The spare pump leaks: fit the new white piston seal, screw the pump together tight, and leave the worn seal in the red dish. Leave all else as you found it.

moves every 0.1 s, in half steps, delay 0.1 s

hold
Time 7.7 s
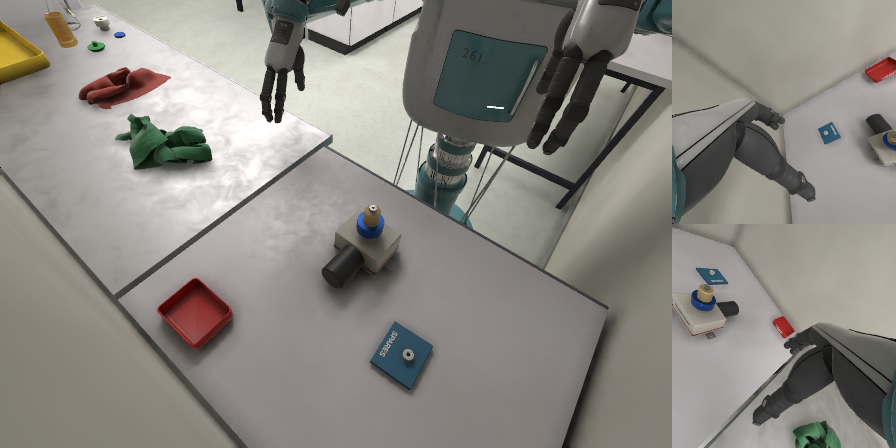C553 R480596400500600500464500407096t515488623i521606624m504606625e471587482 L563556335500600500536500593096t515512623i523394624m506394625e640534363

hold
Li501500500
Li502500500m501500500
Li502500500m502500500
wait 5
Rm500498500
Ri498500500m500481499
Ri496500500m500456485
Ri495500500m501445462
Rm502459456
Ri498500500m502482469
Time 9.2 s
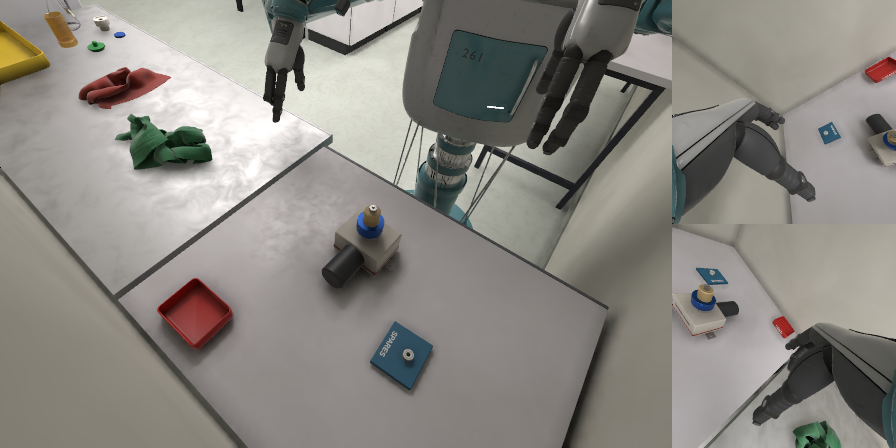C553 R480596400500600500464500407076t515488623i517605624m505553600e471587482 L563556335500600500536500593096t515512623i523394624m506394625e640534363

Rm501496487
Rm500499494
Ri499499500m500500495 Li501502501
R505506495500496500500t500506501i499494501 L497506506500504500500t500495501i501509501m500506500
R515518486500492500500t500511501i500489501 L492514513500510500500t500489501i500514501m500512500
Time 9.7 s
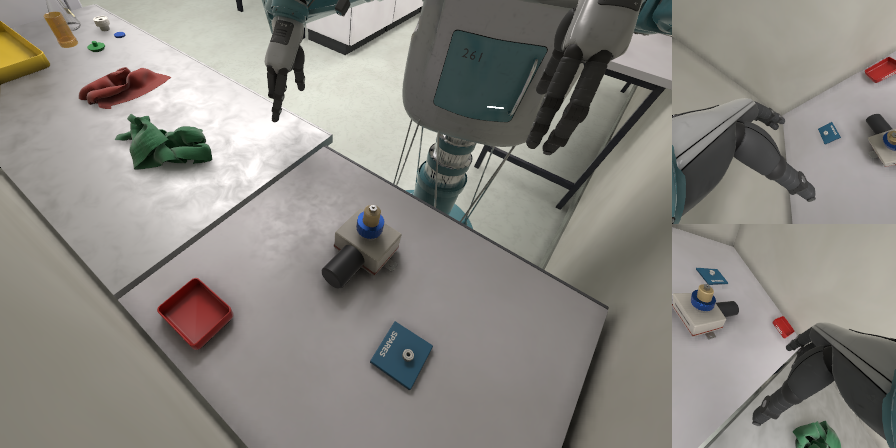C553 R480596400500600500464500407071t515488623i515604624m506544575e471587482 L563556335500600500536500593096t515512623i524396625m506394625e640534363

R526534476500486500500t500512501i500486498 L484526522500520500500t500488501i500512500m500512500
R538546466500478500500t500511499i500487493 L479536529500528500500t500494500i500503500m500505500
R541552460500474500500t500511493i500487485 L476544536500532500500t500495500i500502500m500505500
R541552460500476500500t500512485i501488485 L473548540500534500500t500496500i500502500m500502500
R536542470500480500500t500511484i501490490 L473548542500536500500t500486501i499508500m500507500
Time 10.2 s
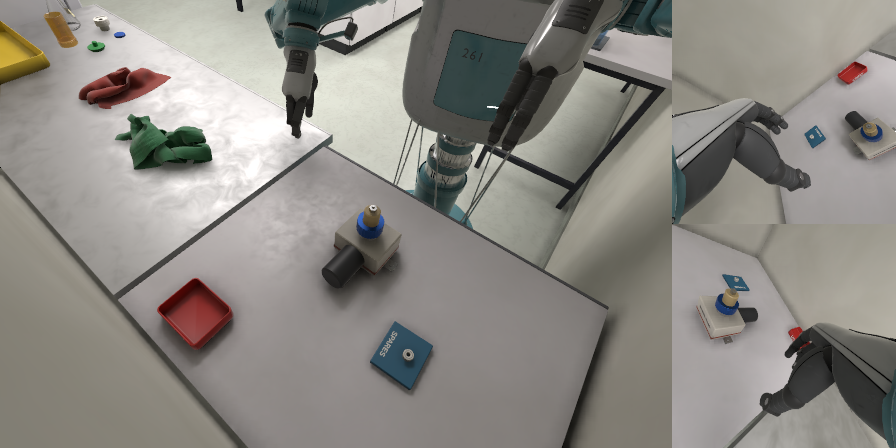C553 R489607393500600500480500402040t515507621i515581614m506544574e473593478 L558564343500600500555500583076t515499624i524409626m506407625e641539361

R526530478498486500500t501509489i502490497 L473548542502536500500t500496500i500501500m500502500
R515518486498492500500t501512495i501494500 L473548542502536500500t500502500i500498500
Rt501510498i500495500 L473548542500536500500
Rt500504499i500496499 L473548540500536500500
Ri500497500 L473546540500536500500e490526498
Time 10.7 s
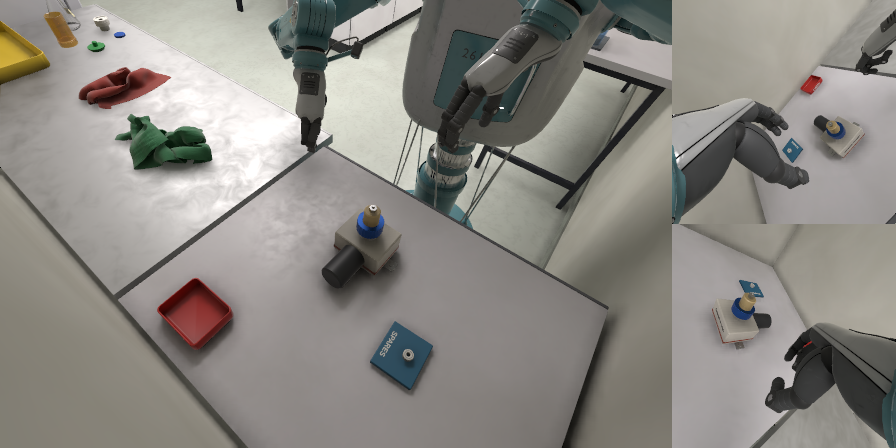C553 R493613388500600500489500401018t517524607i517569608m506544574e476597474 L551577353500600499579500561071t515496625i524410626m506410625e641548359

Rt500499500 L473548542502536500500e492528499
Rt501503500 L473548542502536500500
Rt500501500i500498499 L473548540500534500500
Rt500504499i501495498m500500498 L471548540500534500500
Rt500500499i500499500m500500501 L471546542500536500500
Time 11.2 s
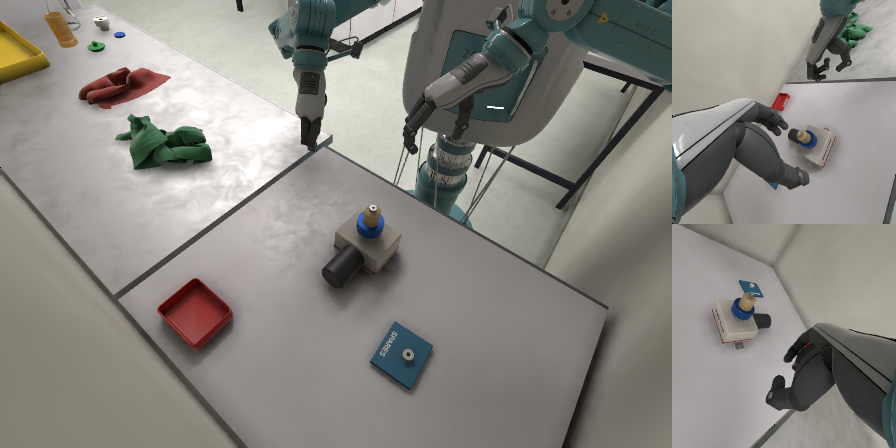C553 R493612388500600500489500401015t517525606i517566608m506544574e476597474 L544589364500600500595500533072t515497625i524410626m506410625e637556359

Rt501501500i500502500m500500501 L473546540500536500500
Rt500500501 L473548540500536502500
L473548540502536500500
L473546540502534500500
L476542536500532500500
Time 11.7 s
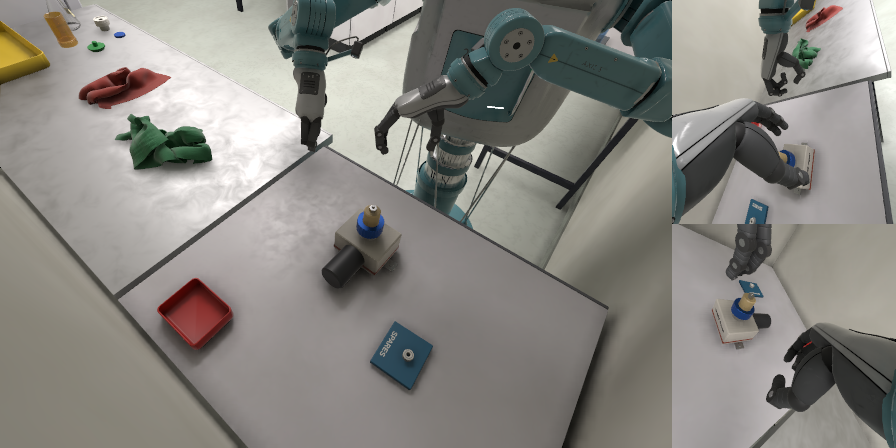C553 R493612388500600500489500401014t517526607i518567607m506544574e476597474 L537601375500600500600500500072t515497625i524410626m506410625e631565361

L481536529500526500500
L486524522500518500500
L492514513500510500500
L497506506
hold
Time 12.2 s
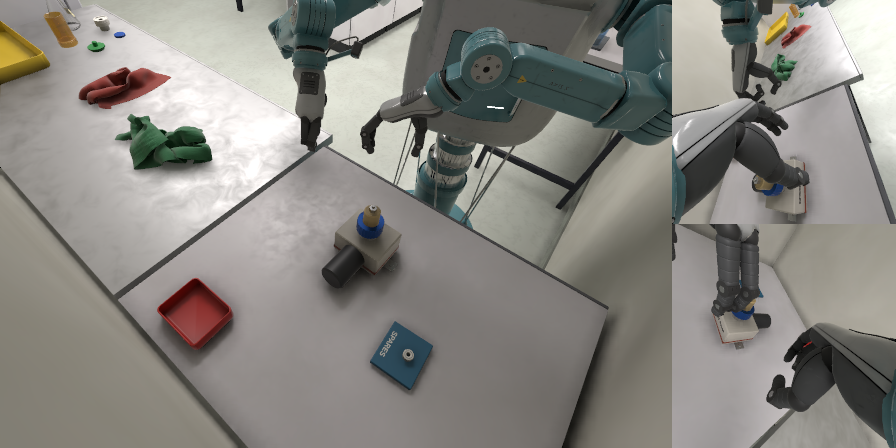C553 R493612388500600500489500401014t517526607i517567607m506544574e476597474 L532608381501600500598499483072t515497625i524410626m506410625e626570363

hold
hold
hold
Re486474508
Re475452516
Re473442518
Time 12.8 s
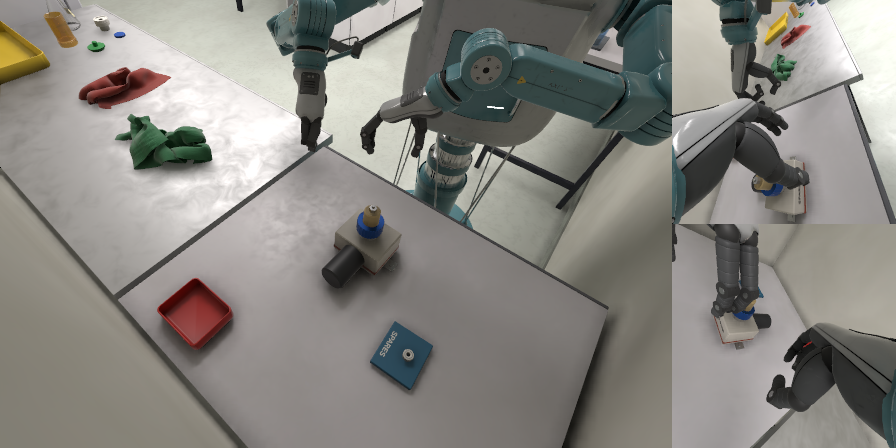C553 R493612388500600500489500401014t517526607i517567607m506544574e475595475 L533608381500600500598500483072t515497625i524410626m506410625e626570363

Re477444514
Re480446513
Re486460508
hold
hold
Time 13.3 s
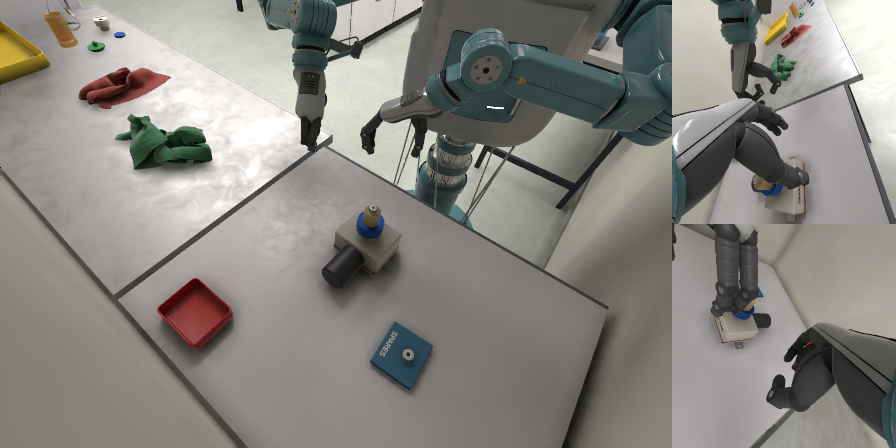C553 R493612388500600500489500401014t517526607i517567607m506544574e469582478 L533609381501600500599499483072t515497625i524410626m506410625e626570363

hold
B500499501
B504492509
B509480524
B515467539
B521456550
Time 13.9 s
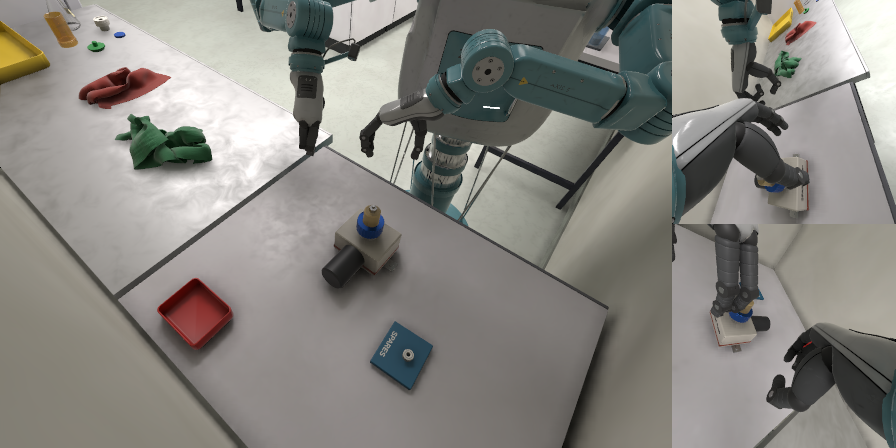C553 R492612383500600500494500400014t517526607i517567607m506544574e464581474 L531608377500600500599500488072t515497625i524410626m506410625e625570364

B525450558
B526448562
B525449560
B522454554
B518462545
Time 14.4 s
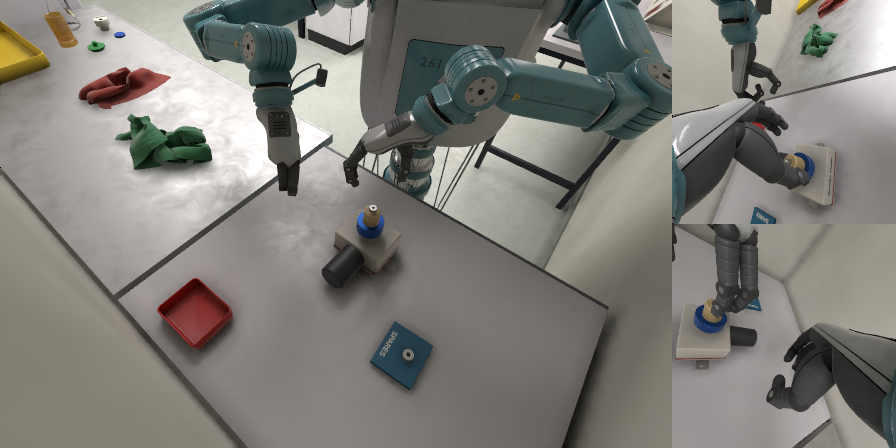C553 R483612356500600500516500401014t517526607i517567607m506544574e438582440 L523609359500600500600500509072t515497625i524410626m506410625e619570367

B513473532
B506487516
hold
hold
hold
